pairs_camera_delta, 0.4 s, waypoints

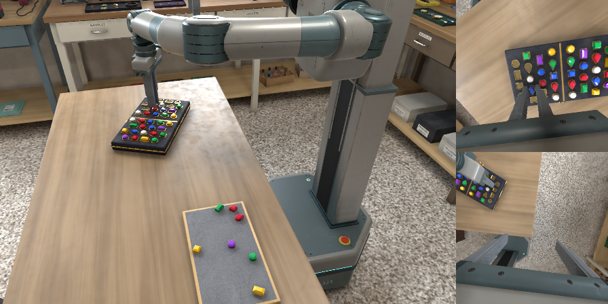R -121 -499 1274, 0 80 60, -21 -59 78, 128. L -250 -170 1189, 0 80 60, -17 60 -78, 20. Base. Camera 629, 0 -80 -60

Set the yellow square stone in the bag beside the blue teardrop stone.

R: position x=+0 y=+0 z=+0 | L: position x=+2 y=-9 z=-17 rotation rx=+0.0 ry=-0.9 rz=-0.8
